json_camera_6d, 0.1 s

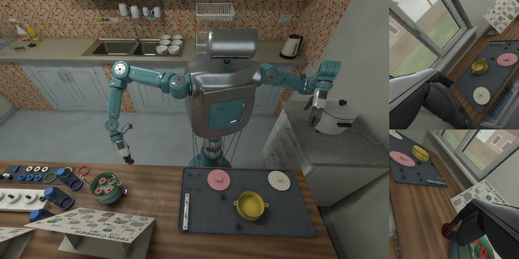R -361 173 974, 4 71 70, 44 62 -65, 2, tips 15 34 124, 16 57 125, 7 45 63. L 555 -65 850, 1 67 74, 24 -72 65, 96, tips 15 12 123, 21 -106 124, 4 -106 125. Base. Camera 991, 0 -67 -74
{"right": {"position": [-0.361, 0.173, 0.974], "rotation": [0.896, -0.337, 0.289, 0.442, 0.620, -0.649], "gripper": 0.002, "thumb": [0.015, 0.034, 0.124], "index": [0.016, 0.057, 0.125], "middle": [0.007, 0.045, 0.063]}, "left": {"position": [0.555, -0.065, 0.850], "rotation": [-0.970, -0.176, 0.166, 0.242, -0.722, 0.649], "gripper": 0.096, "thumb": [0.015, 0.012, 0.123], "index": [0.021, -0.106, 0.124], "middle": [0.004, -0.106, 0.125]}, "base": [0.000, 0.000, 0.000]}

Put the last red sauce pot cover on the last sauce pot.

{"right": {"position": [-0.414, 0.172, 0.967], "rotation": [0.920, -0.295, 0.259, 0.392, 0.637, -0.664], "gripper": 0.000, "thumb": [0.015, 0.042, 0.121], "index": [0.017, 0.049, 0.122], "middle": [0.007, 0.045, 0.063]}, "left": {"position": [0.555, -0.065, 0.850], "rotation": [-0.970, -0.176, 0.166, 0.242, -0.722, 0.648], "gripper": 0.096, "thumb": [0.015, 0.012, 0.123], "index": [0.021, -0.106, 0.124], "middle": [0.004, -0.106, 0.125]}, "base": [0.000, 0.000, 0.000]}
